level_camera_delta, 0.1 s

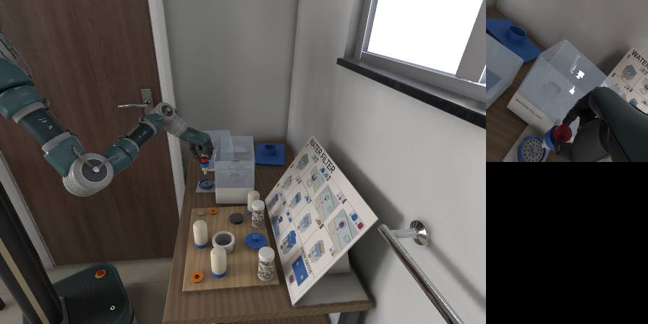R -147 492 918, 14 99 2, 98 -14 10, 11, tips 15 28 124, 15 65 125, 6 44 66, -10 42 59, -22 40 54. Base. Camera 628, 0 49 87, 100 0 0

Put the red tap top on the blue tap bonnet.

R500500500500500500498t501501500i500500500m500501500l500500500 B500500500
